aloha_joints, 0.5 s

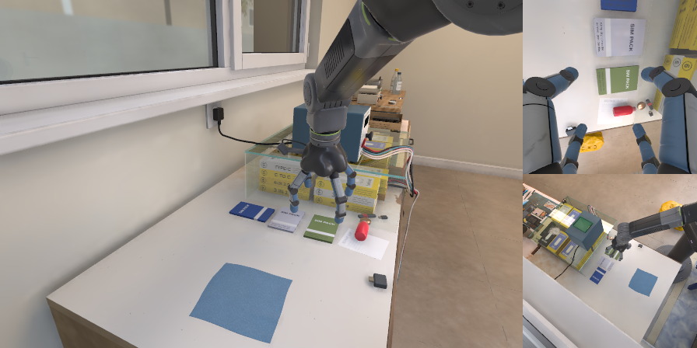R joints -37 51 -44 82 30 52 80, 619 46 109, 15 -15 -98, -1 -99 15, 123, tips 0 -70 147, 69 0 147, 0 69 147, -69 0 147. Camera 87 384 424, 87 -31 -38, -33 -94 1
[-0.653, 0.888, -0.775, 1.438, 0.527, 0.906, 1.396, 0.82, 0.000, -0.070, 0.147, 0.069, 0.000, 0.147, 0.000, 0.069, 0.147, -0.069, 0.000, 0.147]

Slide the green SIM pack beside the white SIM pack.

[-0.713, 0.841, -0.786, 1.495, 0.500, 0.905, 1.433, 0.90, 0.000, -0.076, 0.147, 0.076, 0.000, 0.147, 0.000, 0.075, 0.147, -0.075, 0.000, 0.147]
